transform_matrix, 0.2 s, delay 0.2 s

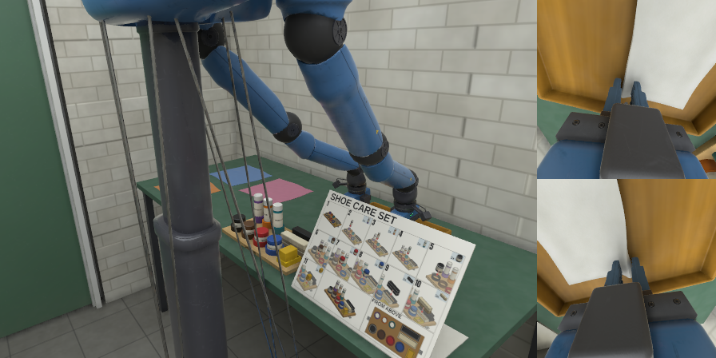R 608 -99 26, 13 0 -99, 99 1 13, 21. L 609 104 26, 13 0 -99, -99 0 -13, 21. Base. Camera -452 -789 680, 55 76 -33, 80 -60 -3
right matrix: -0.008 0.992 0.128 0.608 1.000 0.008 0.002 -0.099 0.000 0.128 -0.992 0.026; gripper: 0.021
left matrix: 0.004 -0.991 0.130 0.609 -1.000 -0.004 0.000 0.104 0.001 -0.130 -0.991 0.026; gripper: 0.021
base: 0.000 0.000 0.000

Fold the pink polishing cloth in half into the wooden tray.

right matrix: -0.008 0.981 0.196 0.624 1.000 0.008 0.002 -0.099 0.000 0.196 -0.981 0.026
left matrix: 0.011 -0.980 0.200 0.624 -1.000 -0.011 0.002 0.105 0.000 -0.200 -0.980 0.026
